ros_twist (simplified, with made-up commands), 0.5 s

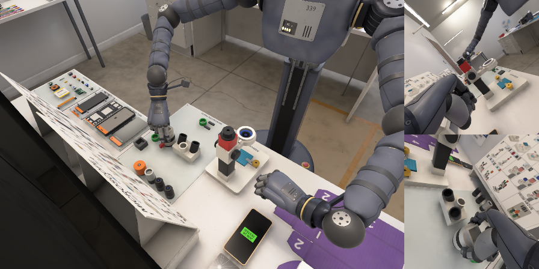R 547 -276 57, -1 0 -100, 81 59 0, 49, tips 15 13 124, 24 76 125, 7 77 125, -10 40 62, -21 40 56. L 595 152 148, -12 -49 -87, 21 84 -50, 0, tips 21 -44 80, 17 -48 124, 6 -44 74, -10 -40 66, -22 -39 60. Base. Camera 942 232 754, -50 -42 -75, -59 80 -5

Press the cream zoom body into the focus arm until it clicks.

right_twist: {linear: {x: -0.006, y: 0.015, z: 0.175}, angular: {x: 0.00, y: 0.00, z: 0.00}}
right_gripper: {position: 0.034}
right_thumb: {thumb_x: 0.000, thumb_y: 0.002, thumb_z: 0.000}
right_index: {index_x: 0.000, index_y: -0.002, index_z: 0.000}
right_middle: {middle_x: 0.000, middle_y: 0.000, middle_z: 0.001}
right_ring: {ring_x: 0.000, ring_y: 0.001, ring_z: -0.006}
right_little: {little_x: -0.001, little_y: 0.000, little_z: -0.006}
left_twist: {linear: {x: -0.021, y: -0.082, z: 0.148}, angular: {x: -0.08, y: -0.04, z: -0.28}}
left_gripper: {position: 0.000}
left_thumb: {thumb_x: 0.000, thumb_y: 0.000, thumb_z: 0.000}
left_index: {index_x: 0.000, index_y: 0.000, index_z: 0.000}
left_middle: {middle_x: 0.000, middle_y: 0.000, middle_z: 0.000}
left_ring: {ring_x: 0.000, ring_y: 0.000, ring_z: 0.000}
left_little: {little_x: 0.000, little_y: 0.000, little_z: 0.000}
cmd_vel: {linear: {x: 0.000, y: 0.000}, angular: {z: 0.000}}
